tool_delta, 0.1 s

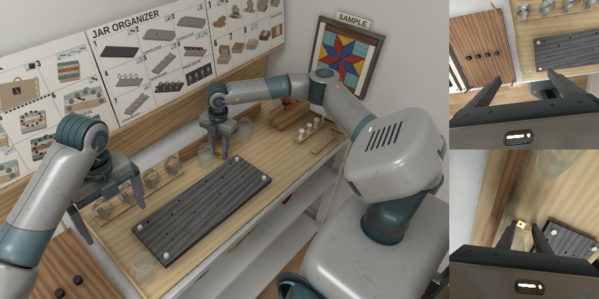R -23 861 904, 0 100 0, 86 0 -51, 43. L -255 649 456, 0 100 0, 71 0 70, 128. Base. Camera 887, 0 68 73, 100 0 0

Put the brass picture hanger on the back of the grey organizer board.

R500500461500500500498 L500500500500500500500 B500500500
